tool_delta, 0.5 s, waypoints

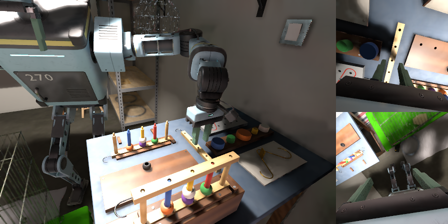R -381 72 442, 0 100 0, -98 0 -18, 110. L 128 342 439, 0 100 0, -89 0 -45, 34. Base. Camera 1153, 3 48 87, 100 -5 0

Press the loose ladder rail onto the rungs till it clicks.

R500500500 L499500509500500500500 B500500500
